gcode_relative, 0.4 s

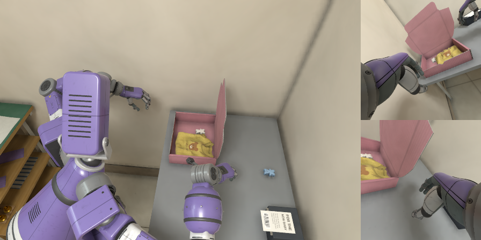R 530 -255 108, 7 7 -100, 100 -3 7, 61, tips 15 9 125, 21 85 125, 4 85 125, -13 86 122. L 442 226 163, 25 -13 -96, -85 44 -28, 29, tips 15 -25 124, 21 -69 126, 4 -69 125, -13 -70 122. Base. Camera 119 -565 1002, 38 55 -74, 83 -56 1

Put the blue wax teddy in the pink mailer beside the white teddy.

T1 G91 G1 X55.8 Y-46.4 Z-3.2 A1.7 B0.4 C-3.0 S61.3
T2 G91 G1 X0.0 Y0.0 Z0.0 A0.0 B0.0 C0.0 S29.6
